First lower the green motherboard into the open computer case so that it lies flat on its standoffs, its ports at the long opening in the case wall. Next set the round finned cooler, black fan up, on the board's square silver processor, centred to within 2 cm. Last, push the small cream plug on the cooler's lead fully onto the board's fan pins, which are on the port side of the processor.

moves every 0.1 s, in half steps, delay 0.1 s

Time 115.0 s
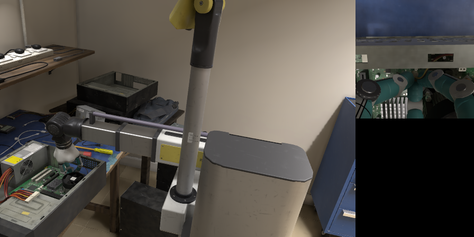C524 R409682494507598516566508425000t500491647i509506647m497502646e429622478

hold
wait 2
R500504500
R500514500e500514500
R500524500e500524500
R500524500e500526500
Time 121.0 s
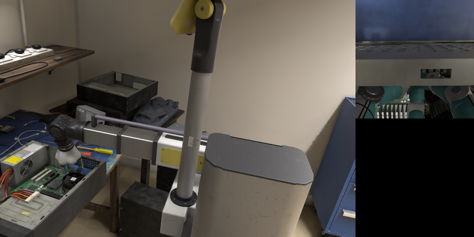C524 R410685495506598518566510426000t500495646i505505647m495506648e430625479

Rt500490500i508502499m492501499
Rt500489501i509503500m491502500
Rt500487503i509503501m491503501
Rt500489503i507502501m495502500
Rt500495501i502501500m498501500
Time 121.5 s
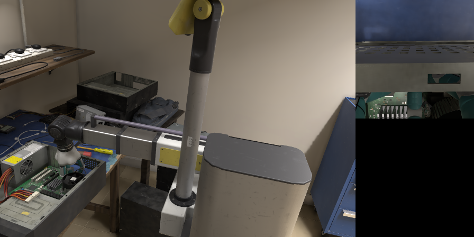C524 R409686496506598517566509426016t500485646i514508647m486508647e430625479

Rt500497501i499500500m501500500
Rm501500500
hold
Rt500499501
hold
Rt500500501
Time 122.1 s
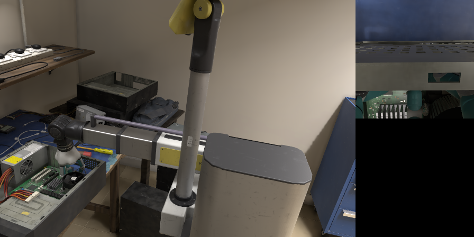C524 R409685496506598517566509426019t500482647i514508647m486508647e430625479

hold
R500496500t500501500
R500490500e500490500
R501484498t500501499e500484500
R503486500t500501499e500486500
hold
R500498500
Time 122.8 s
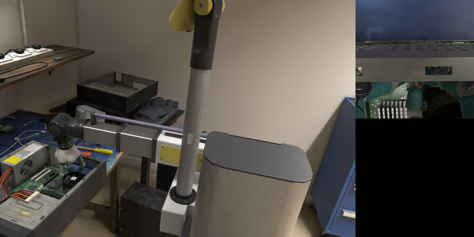C524 R409683496506598517566509426018t500483647i514508647m486508647e430623479

hold
hold
hold
R500494500
R500482500e500482500
R500472500e500472500
